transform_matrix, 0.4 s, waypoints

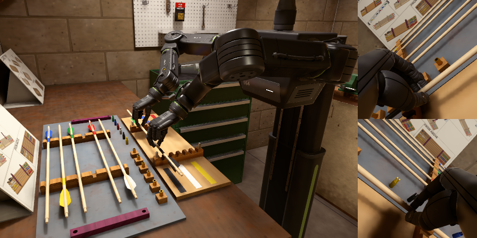R 481 -238 64, 17 1 -99, 99 0 17, 0, tips 13 30 105, 14 47 106, 5 37 60, -8 34 53, -17 33 48. L 481 -58 65, 18 0 -98, -98 0 -18, 5, tips 13 -31 105, 20 -48 105, 5 -48 105, -8 -35 52, -18 -34 47. Base. Camera 735 658 445, -40 -84 -36, -91 42 1
right matrix: -0.001 0.985 0.170 0.481 1.000 0.000 0.007 -0.238 0.006 0.170 -0.985 0.064; gripper: 0.000; thumb: 0.013 0.030 0.105; index: 0.014 0.047 0.106; middle: 0.005 0.037 0.060; ring: -0.008 0.034 0.053; little: -0.017 0.033 0.048
left matrix: -0.001 -0.984 0.176 0.481 -1.000 0.001 0.001 -0.058 -0.002 -0.176 -0.984 0.065; gripper: 0.005; thumb: 0.013 -0.031 0.105; index: 0.020 -0.048 0.105; middle: 0.005 -0.048 0.105; ring: -0.008 -0.035 0.052; little: -0.018 -0.034 0.047
base: 0.000 0.000 0.000

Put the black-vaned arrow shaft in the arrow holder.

right matrix: -0.006 0.985 0.173 0.480 1.000 0.006 -0.001 -0.238 -0.002 0.173 -0.985 0.042; thumb: 0.013 0.035 0.103; index: 0.014 0.043 0.105; ring: -0.008 0.034 0.054
left matrix: 0.008 -0.985 0.171 0.479 -1.000 -0.008 0.000 -0.058 0.002 -0.171 -0.985 0.042; gripper: 0.000; thumb: 0.012 -0.035 0.103; index: 0.020 -0.046 0.105; middle: 0.005 -0.047 0.104
